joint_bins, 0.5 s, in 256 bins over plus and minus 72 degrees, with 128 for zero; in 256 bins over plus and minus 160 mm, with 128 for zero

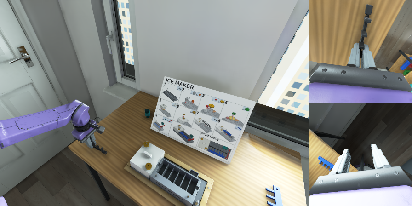R joints 87 124 110 130 48 111 21, 309 -549 232, 23 -30 -93, -78 -62 0, 56. L joints 142 84 22 105 65 87 -105, 432 462 41, 0 0 -100, -99 13 0, 11. Torso joints 694. Base. Camera 131 30 641, 73 27 -63, 34 -94 0

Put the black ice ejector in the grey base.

128 128 128 128 128 128 128 152 124 111 139 147 139 127 153 0 128 128 128 128
